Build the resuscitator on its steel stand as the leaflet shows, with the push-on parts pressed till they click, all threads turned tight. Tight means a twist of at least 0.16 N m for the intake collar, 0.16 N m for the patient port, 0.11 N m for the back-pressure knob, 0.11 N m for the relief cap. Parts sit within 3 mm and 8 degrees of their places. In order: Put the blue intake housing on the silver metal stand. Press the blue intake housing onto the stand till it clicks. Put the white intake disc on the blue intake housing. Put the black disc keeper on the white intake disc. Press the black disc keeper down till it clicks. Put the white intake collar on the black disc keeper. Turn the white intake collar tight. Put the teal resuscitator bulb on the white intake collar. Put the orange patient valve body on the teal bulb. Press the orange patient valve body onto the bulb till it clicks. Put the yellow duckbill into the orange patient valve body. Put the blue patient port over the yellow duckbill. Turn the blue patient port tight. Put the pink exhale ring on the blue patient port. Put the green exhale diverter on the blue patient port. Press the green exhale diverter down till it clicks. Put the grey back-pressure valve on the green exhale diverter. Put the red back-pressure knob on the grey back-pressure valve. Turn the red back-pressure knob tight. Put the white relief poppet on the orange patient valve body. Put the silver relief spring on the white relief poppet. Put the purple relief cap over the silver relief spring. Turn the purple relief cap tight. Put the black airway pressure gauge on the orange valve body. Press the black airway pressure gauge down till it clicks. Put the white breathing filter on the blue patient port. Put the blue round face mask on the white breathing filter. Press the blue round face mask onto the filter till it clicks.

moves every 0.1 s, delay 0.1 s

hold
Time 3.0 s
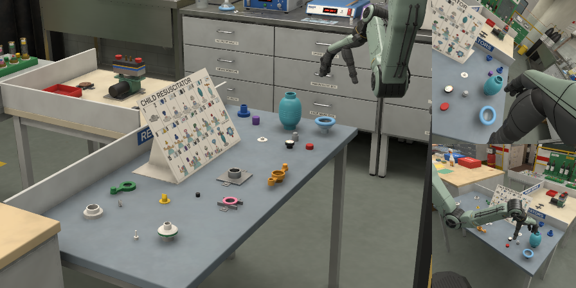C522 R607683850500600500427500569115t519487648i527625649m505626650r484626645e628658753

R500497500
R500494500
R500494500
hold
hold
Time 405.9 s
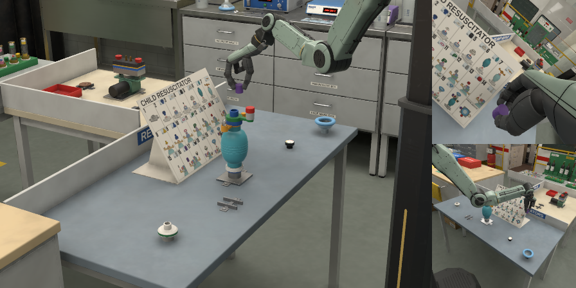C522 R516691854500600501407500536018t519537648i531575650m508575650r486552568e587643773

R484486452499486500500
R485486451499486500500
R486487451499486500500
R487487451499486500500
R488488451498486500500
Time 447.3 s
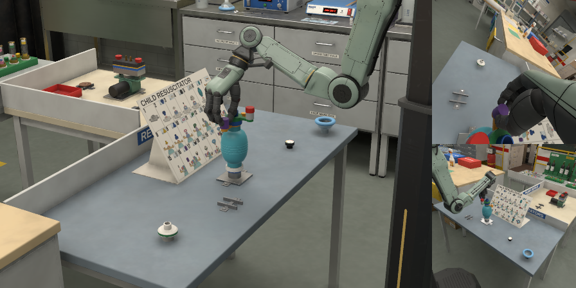C522 R502687756501600499411500454019t519538648i531577650m507575649r486548574e598658732

R501499499501536501500t502516496i499491498r500501497
R500500499500534501500t502518494i499490497m500492497r500501497
R499500499500533500500r500501497
R500499499501532500500t502518494i498490497m500491497r500501497
R500499499501531500500r500501498
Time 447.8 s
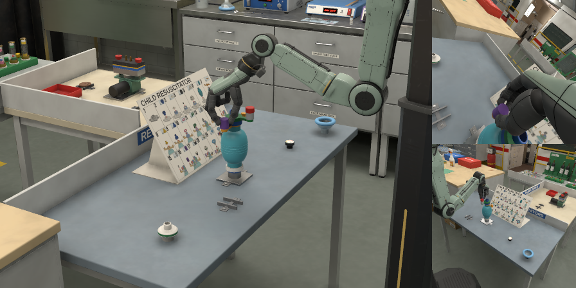C522 R502687756500600499401500513018t519538648i531576650m508575649r486550570e607660726

R499500499500531500500
R499500499500531500500m500492497r500501499
R500499500500531500500
R500500499500533500500
R499500499500535499500
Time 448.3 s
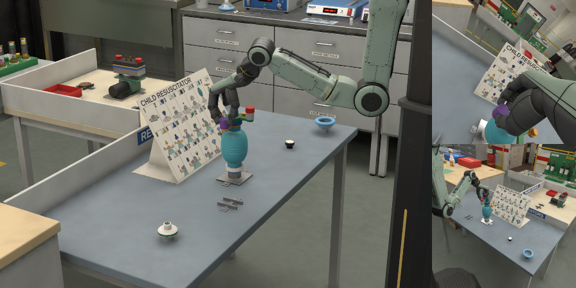C522 R502687756499600500426500567018t519538648i531576650m508575649r486551568e607660725

R499500500500537499500
R498500500500539499500
R499499499500530499500
R499499500500513499500
hold
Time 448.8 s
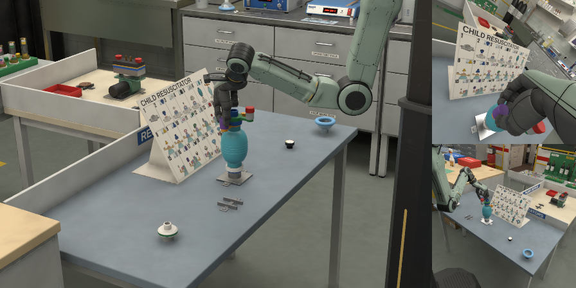C522 R502687755499600501482499598018t519538648i531576650m508575649r486551567e593658724

R500499500
Rt504518495
Rt503512497i499493498m500495498
Rt501506498i499497499m500498499
Rt499500500i500501500m500501500
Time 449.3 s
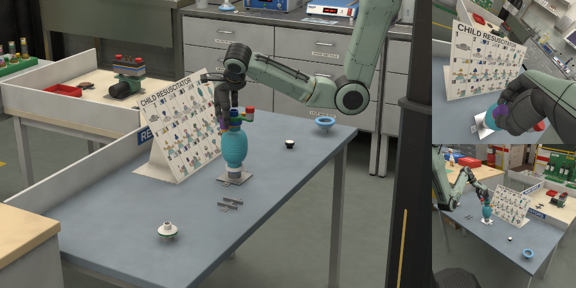C522 R502687755500600500484500599018t519538648i531576650m508575649r486551567e592658724

hold
Rt499500500m500501500
R500500500t500500499i500501500m500501500
Rt500499500i500502500m500502500
Rt500498500i500503500m500502500
Rt501500500i500500499m500501500
R500500500500489500500t501497500i500502500m500503500
R501499500500473500500t500498500
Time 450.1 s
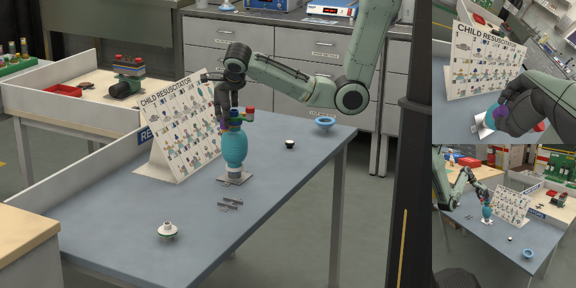C522 R501687755500600500477500597025t519534648i531579649m508579649r486551567e594658724

R502499501500464500500
R502499501500463500500t500498500i500501500m500501500r500498505
R501499500500464501500i500501500m500501500r500497508
R500499500500465501500r500497508
R500499501500467500500t501499500r500499507
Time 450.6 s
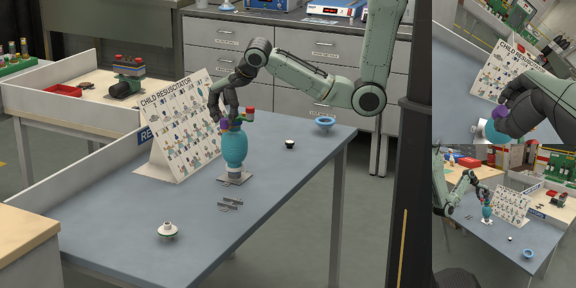C522 R502686756500600500425500567031t519531648i531581650m508581649r486549573e606660725

R501499501500468500500r500500505
R501499501499468501500
R501500501499468501500
R500501501500468500500
R500502501500467500500
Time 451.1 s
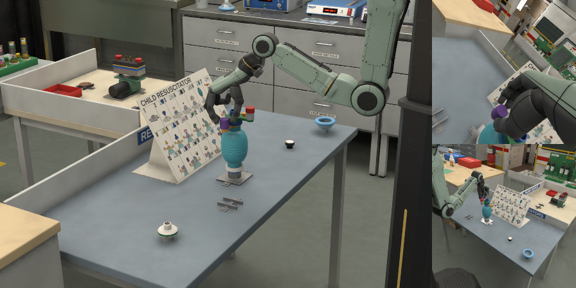C522 R502686756500600500401500511032t519531648i531582650m508582649r486548579e607660726

R500502501500465500500t500499500
R500501501500464500500t500500501
R499501501499461499500t500506499i499498499m500498499r500500499
R499501501499467499500t500502500i500498500m500498500r500500501
R500500501500484500500t500506499i500497500m500497500r500500499
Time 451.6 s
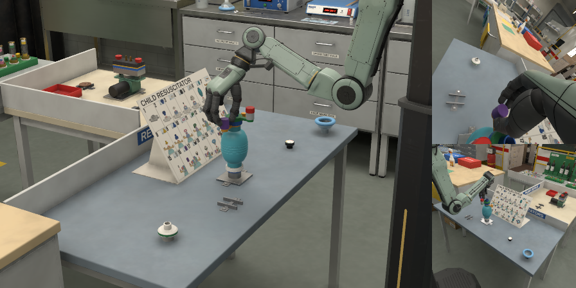C522 R502686756499600500417500445029t520533648i531581649m508581649r486548579e596658734

R501500499500496500500t500498501i500502501m500501501r500500501
R501500499t500500501i500501500m501500500
Rt501505499i500497499m500497499r500500499
Rt501514496i499492498m500493498r500500496
Rt500501500i500500501m500500501r501500500
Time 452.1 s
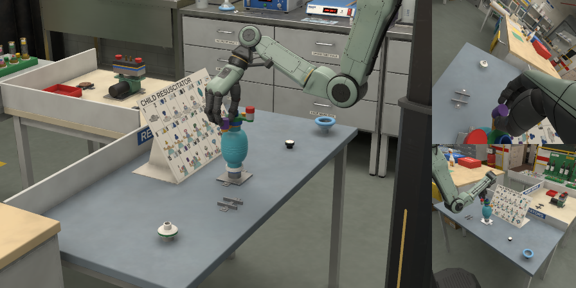C522 R502687756499600500422499438024t520536648i531579649m508578649r486548579e592657736

Ri500502501m500502501r500500502
Rt500506499i500498500m500498500r500500501
Rt501515496i499493498m500493498r500500497
Rt502519494i499492497m500491496
Rr500500496
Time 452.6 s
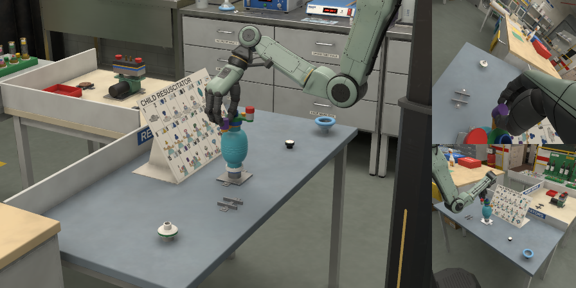C522 R502687756499600500421500438020t519538648i531578650m508576649r487548577e592657736

R500500500500508499500t502519494i499491498m499492497r500500497
R500500499500524499500t501513497i499494499m499495499r500500497
R501499498500536500500t501512497r500500497
R501500498500538501500t502514496i499493498r500501497
R500500499501536501500t502516495i499492498m500493497r500501497
